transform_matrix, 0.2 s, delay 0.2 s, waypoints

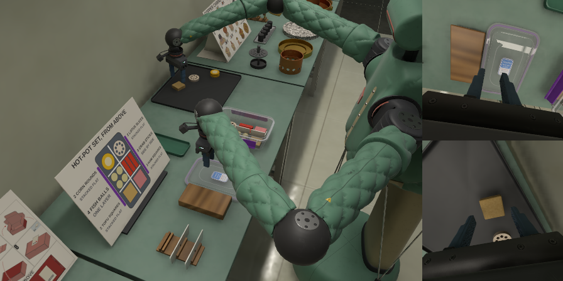R 973 -267 886, 0 0 -100, 86 -51 0, 68. L 652 326 961, 0 0 -100, -14 -99 0, 30. Base. Camera 408 1195 1863, 19 -72 -67, -97 -26 0
right matrix: 0.509 0.861 -0.004 0.973 0.861 -0.509 -0.002 -0.267 -0.004 -0.002 -1.000 0.886; gripper: 0.068
left matrix: 0.990 -0.140 0.003 0.652 -0.140 -0.990 -0.005 0.326 0.003 0.005 -1.000 0.961; gripper: 0.030
base: 0.000 0.000 0.000

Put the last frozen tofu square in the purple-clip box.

right matrix: 0.508 0.861 -0.002 0.973 0.861 -0.508 -0.003 -0.266 -0.003 0.000 -1.000 0.882
left matrix: 0.989 -0.145 -0.004 0.652 -0.145 -0.989 -0.006 0.326 -0.003 0.007 -1.000 0.961
